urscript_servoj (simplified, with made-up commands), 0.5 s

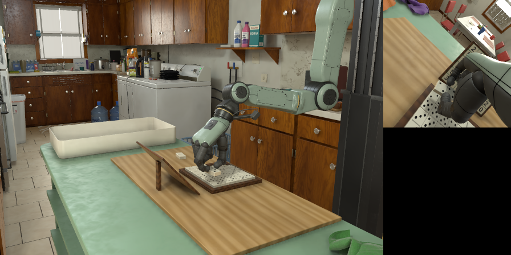R joints -9 -1 102 12 -65 -20, 546 131 75, 0 0 -100, 89 46 0, 11, tips 23 35 129, 24 75 131, 8 54 76, -13 51 67. Torso joints 823. Camera 816 1125 446, -20 -95 -22, -98 21 0
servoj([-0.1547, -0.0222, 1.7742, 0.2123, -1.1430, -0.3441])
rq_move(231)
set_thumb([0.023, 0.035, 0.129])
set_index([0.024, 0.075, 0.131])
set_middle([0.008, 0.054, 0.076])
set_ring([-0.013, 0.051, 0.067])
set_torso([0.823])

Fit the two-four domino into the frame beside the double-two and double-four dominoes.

servoj([0.0537, 0.0144, 1.7320, 0.4999, -1.3465, -0.9173])
rq_move(255)
set_thumb([0.023, 0.040, 0.127])
set_index([0.024, 0.070, 0.128])
